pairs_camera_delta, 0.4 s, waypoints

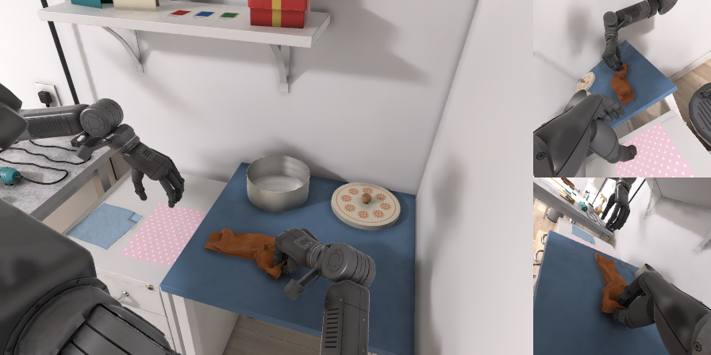R 34 193 845, -21 56 80, -53 -75 39, 4, tips 15 33 125, 22 52 126, 4 52 126, -12 48 122, -28 49 109. L -261 50 897, 0 80 60, -96 -16 21, 61, tips 15 -9 124, 21 -85 125, 4 -84 125, -12 -85 122, -27 -87 109. Base. Camera 681, 0 -80 -60

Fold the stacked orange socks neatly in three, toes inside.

R: position x=-3 y=-6 z=-1 rotation rx=-0.9 ry=-0.2 rz=-0.9 grip=-4 thumb thumb_x=+2 thumb_y=+20 thumb_z=-6 index index_x=-1 index_y=-12 index_z=-4 middle middle_x=+1 middle_y=-7 middle_z=-3 ring ring_x=+0 ring_y=+0 ring_z=+0 little little_x=+0 little_y=+1 little_z=+0 | L: position x=+0 y=+0 z=+0 grip=+1 thumb thumb_x=+0 thumb_y=+0 thumb_z=+0 index index_x=+0 index_y=+0 index_z=+0 middle middle_x=+0 middle_y=+0 middle_z=+0 ring ring_x=+0 ring_y=+0 ring_z=+0 little little_x=+0 little_y=+1 little_z=+0 | base forward=+0 left=+0 turn_left=+0.0
